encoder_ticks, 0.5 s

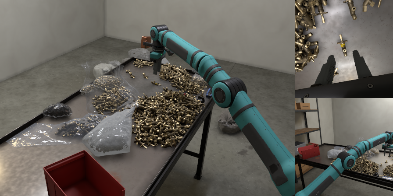R joints 30 54 28 0 98 -30, 969 -529 90, 0 0 -100, 0 100 0, 38. Camera 311 989 792, 37 -80 -47, -89 -45 5
2392,2666,2362,2051,3159,1705,38

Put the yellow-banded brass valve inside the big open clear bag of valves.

2393,2677,2344,2050,3166,1704,38
